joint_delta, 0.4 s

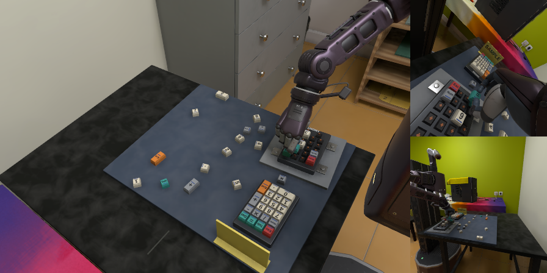R joints 82 74 -119 129 94 -35 -51, 292 -169 76, 0 0 -100, -3 100 0, 6, tips 14 25 90, 15 51 92, 6 37 57, -8 35 51, -18 34 46. Torso joints 557. Base. Camera 152 353 665, 43 -54 -72, -82 -56 -6

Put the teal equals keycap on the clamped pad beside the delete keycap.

R493498497503496501489498t500501499i500497499m500500500r499500500l500500500
